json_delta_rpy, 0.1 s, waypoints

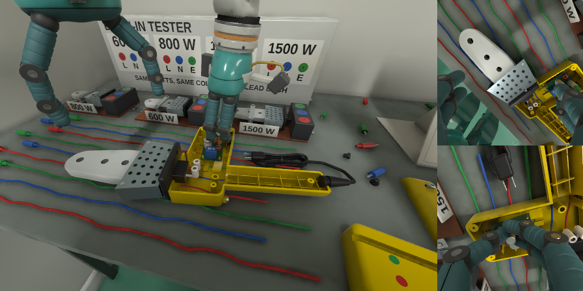R 448 74 56, -1 9 -100, -99 14 3, 0, tips 0 -10 145, 12 -1 143, -12 11 147. L 375 216 148, -1 0 -100, 80 -60 0, 110, tips 0 64 146, 12 -63 147, -12 -63 147. Base. Head 14 40. Camera 191 20 247, 75 18 -64, 23 -97 0

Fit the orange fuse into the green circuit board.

{"right": {"position": {"x": 0.0, "y": -0.1, "z": -4.7}, "rotation": {"roll": 0.6, "pitch": -0.4, "yaw": 0.0}, "thumb": {"thumb_x": 0.0, "thumb_y": 11.9, "thumb_z": -5.6}, "index": {"index_x": 0.0, "index_y": -2.8, "index_z": -1.4}, "middle": {"middle_x": 0.0, "middle_y": -18.1, "middle_z": -9.0}}, "left": {"position": {"x": 0.5, "y": -0.4, "z": -0.8}, "rotation": {"roll": 0.0, "pitch": 0.1, "yaw": 0.0}, "thumb": {"thumb_x": 0.0, "thumb_y": -0.4, "thumb_z": -0.2}, "index": {"index_x": 0.0, "index_y": -0.6, "index_z": 0.7}, "middle": {"middle_x": 0.0, "middle_y": -0.3, "middle_z": -0.1}}, "base": {"forward": 0.0, "left": 0.2, "turn_left": 0.0}, "head": {"pan": -0.6, "tilt": -0.1}}
